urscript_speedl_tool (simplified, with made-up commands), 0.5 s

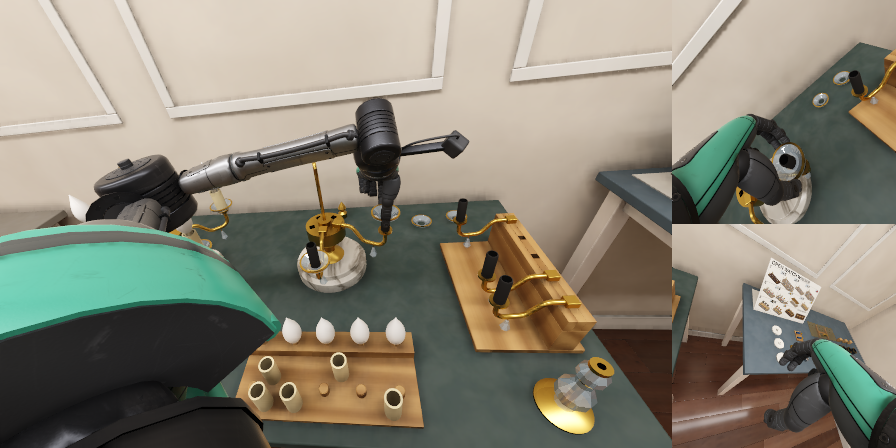R 574 55 -26, 0 100 1, 60 -1 80, 65, tips 15 7 124, 24 87 126, 6 87 125, -10 40 66, -22 39 60. L 63 317 442, -3 100 0, -14 0 -99, 50, tips 15 -15 124, 24 -80 125, 6 -80 125, -10 -43 56, -22 -42 51. Base. Head 49 32. Camera 520, -7 61 79, 99 12 0

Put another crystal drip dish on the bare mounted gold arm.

right: speedl(in_tool([0.000, 0.000, 0.000, 0.00, 0.00, 0.00]), a=5)
right: rq_move(82)
right: set_thumb([0.000, 0.000, 0.000])
right: set_index([0.000, 0.000, 0.000])
right: set_middle([0.000, 0.000, 0.000])
right: set_ring([0.000, 0.000, 0.000])
right: set_little([0.000, 0.000, 0.000])
left: speedl(in_tool([0.000, -0.001, 0.060, 0.01, 0.00, 0.00]), a=5)
left: rq_move(161)
left: set_thumb([0.000, 0.000, 0.000])
left: set_index([0.000, 0.000, 0.000])
left: set_middle([0.000, 0.000, 0.000])
left: set_ring([0.000, 0.000, 0.000])
left: set_little([0.000, 0.000, 0.000])
set_base([0.000, 0.000, 0.000])
set_head([0.00, 0.00])
